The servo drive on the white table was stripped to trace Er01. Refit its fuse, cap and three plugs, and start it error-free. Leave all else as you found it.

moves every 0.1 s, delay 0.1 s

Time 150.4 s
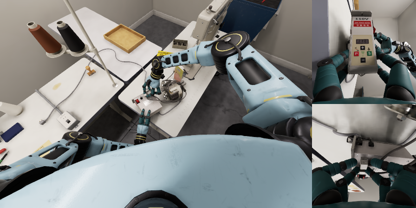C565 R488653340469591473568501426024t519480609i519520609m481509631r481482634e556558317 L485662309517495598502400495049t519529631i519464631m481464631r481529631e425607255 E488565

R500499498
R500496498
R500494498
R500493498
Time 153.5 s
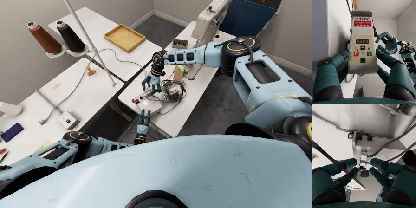C565 R489642340465590473563501422024t519480609i519520609m481521631r481479632e568559316 L485662309517495598503400494049t519529631i519464631m481464631r481529630e425607255 E488565

R513469500483541519500 L507483509494501519500e482484517
R514473501481545521500 L508483510492502522500e483483519
R515476501480546522500 L510485511491502523500e487483519
R517477502479547522500 L511486511491502523500
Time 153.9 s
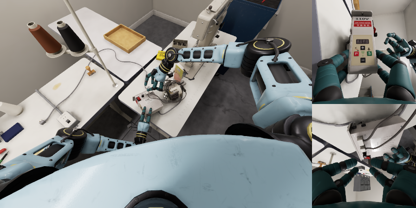C565 R491633340442579478532497405024t519480609i519520609m481521631r481479632e581559312 L487659312518505598518402502049t519529631i519464631m481464631r481529630e421604259 E488565

R519479502478547522500 L512487511492502523500
R521480502477546522500 L511488511492502523500
R524483503476546521500 L511489511492502524500
R526485504475545521500 L511490511491503524500i501538488m501537489
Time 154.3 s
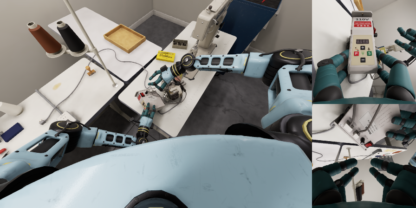C565 R496626342420560498486477404024t519480609i519520609m481521631r481479631e597561303 L490656316517522596543410513049t519529631i519464631m481464631r481529630e419599264 E488565

R529486505474545521500 L512490511491503523500
R530488505474545521500 L512489512491503523500e512487520
R532489506473545522500 L512489511491502523500
R533491506473544522500 L511489512491502524500
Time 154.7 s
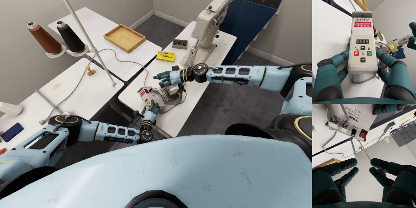C565 R504621344414544524453447429024t519480609i519520609m481521631r481479631e608563292 L493654319512537592564426521049t518529631i519464631m481464631r481529630e420596268 E488565

R535493507474543522500 L511490511491502523500
R536495507475541522500 L511491511491502522500
R536497508476541523500 L511491511491502522500
R537498508477541525500 L511491511491502523500
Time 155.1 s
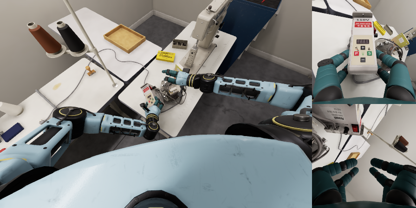C565 R514618347421535551446421472024t519480609i519520609m481521631r481479631e615569279 L497652324503549587581448527049t518529631i519464631m481465631r481529630e426592274 E488565

R536499509478541528500 L513492512490501524500
R536499508479542530500 L515494512490501524500
R534500507480542533500 L517495512491501522500i501539487m501537489r500469487
R532501506481541534500 L518497511492502519500
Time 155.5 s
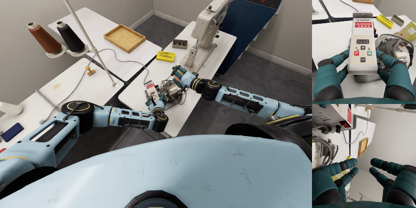C565 R524617351438531572467406512024t519480609i519520609m481521631r481479631e616578265 L500651328491559580591473530049t518529631i519465631m481465631r481529630e435590279 E488565

R529502506483540536500 L516500509494502515500m501538488
R526503505484540537500 L512502506496501511500
R523503504485539538500e449551457 L508502503
R520503503486539539500e441547462 L504501501
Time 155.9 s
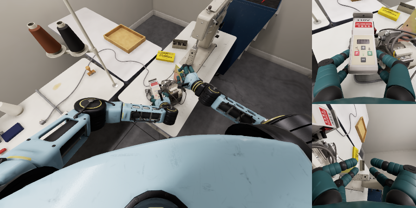C565 R534617354460528587513407535024t519480609i519520609m481521631r481479631e608593250 L505651331480563575595493531049t518530631i519465631m481465631r481530630e445588280 E488565

R517502503487538540500e434543467 L501500500501501501500
R514502502489538540500e427539471 Lt500480494i501536488
R512502502490537541500
R510502502491537541500
